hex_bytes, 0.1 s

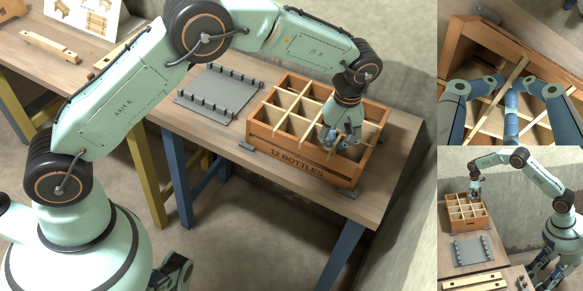R 275 712 615, 2 100 2, -84 1 54, 10, tips 0 -17 146, 7 7 145, -9 7 143. Base. Camera 822, -2 76 65, 100 3 0

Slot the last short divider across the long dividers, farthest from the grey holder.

81A81A6FD8008008009E68007DE80C83E82080B7BA81E80C800800800
